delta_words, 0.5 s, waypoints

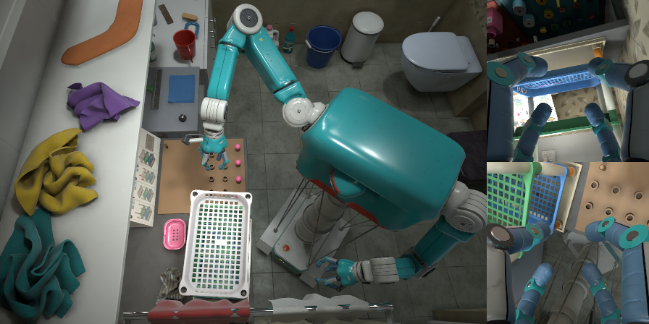R -87 966 443, -6 93 -36, 53 34 77, 45, tips 0 -29 123, 29 0 123, 0 29 123, -29 0 123. L 287 1116 98, -65 76 1, 39 34 -85, 50, tips 0 32 123, 32 0 123, 0 -32 123, -32 0 123. Base. Camera 1316, 1 91 42, 100 -1 0

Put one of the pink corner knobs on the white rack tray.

R right 28 down 166 away 2 tipaway 3 ccw 2 tipright 2 open 1t500500500i500500500m500500500r500500500 L right 0 open 1t500500500i500500500m500499500r501500500 B500500500
